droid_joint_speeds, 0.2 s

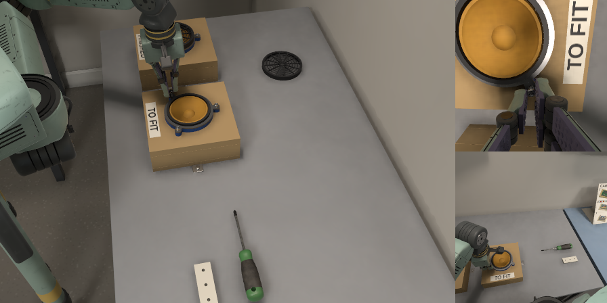R joints -78 103 64 132 65 98 58, 545 45 112, 4 0 -100, -89 46 -4, 8. Torso joints 618. Base. Camera 123 -688 873, 40 50 -77, 78 -63 0

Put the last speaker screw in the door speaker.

[-0.01, -0.04, 0.06, 0.05, 0.07, -0.04, -0.01, 0.95, 0.000, 0.000, 0.000, 0.00]
